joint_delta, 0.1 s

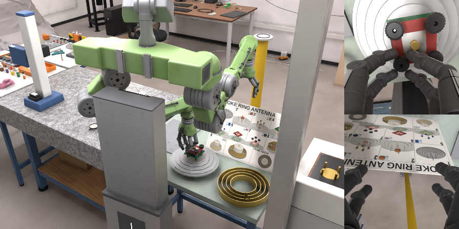R joints 2 25 87 1 119 149 27, 590 -214 344, 0 0 -100, 0 100 0, 100, tips 18 -58 146, 18 58 147, -18 58 147, -18 -58 147. L joints -46 -48 88 62 46 -128 164, 298 -32 125, -1 0 -100, -31 -95 0, 10, tips 18 13 146, 18 -14 147, -18 -13 147, -18 13 147. Torso joints 840. Base. Camera -971 -641 1139, 76 41 -50, 47 -88 -2

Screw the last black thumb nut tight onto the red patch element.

R500500500500500500500501t500500501i500500500m500500500r500500500 L500502499499499500499494t501495500i500506500m500505500r500495500 B500500500
